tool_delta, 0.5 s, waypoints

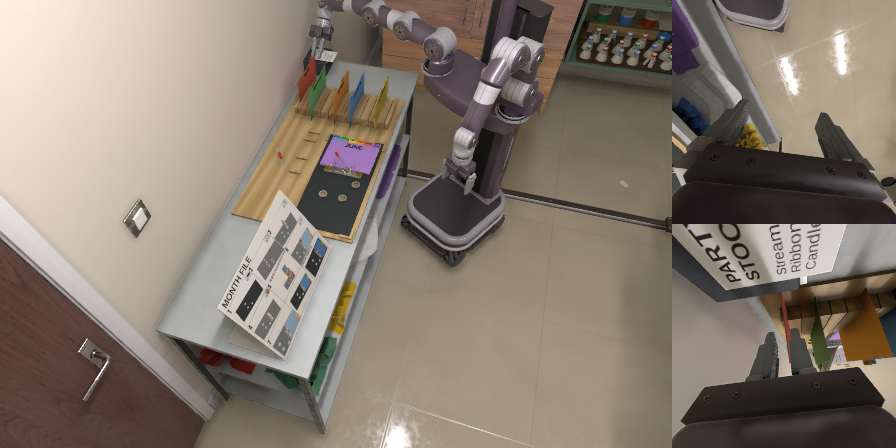R -175 1348 1917, -27 71 -65, 94 5 -33, 20. L 350 1368 1144, 0 100 0, 65 0 -76, 94. Base. Camera 1482, -5 81 58, 100 6 0

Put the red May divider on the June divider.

R496503541499500500500 L500500500 B500500500
